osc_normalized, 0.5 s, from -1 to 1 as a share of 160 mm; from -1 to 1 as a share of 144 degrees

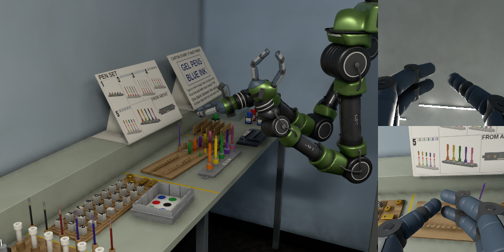R 579 251 1092, 93 1 -37, 3 -100 3, 0, tips 0 -8 144, 12 8 146, -12 7 146. L 276 388 1348, -22 2 98, 95 23 21, 16, tips 0 17 145, 12 -16 146, -12 -16 147. Base. Camera -95 1711 1545, 42 -85 -30, -90 -44 0

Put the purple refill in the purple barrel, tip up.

[0.551, -0.506, -0.193, -0.004, -0.058, 0.195, 0.78, 0.000, -0.038, 0.000, 0.000, 0.032, 0.000, 0.000, 0.040, 0.006, 0.003, -0.001, 0.000, 0.000, 0.000, 0.000, 0.75, 0.000, 0.000, 0.000, 0.000, 0.000, 0.000, 0.000, 0.000, 0.000, 0.000, 0.000, 0.000]
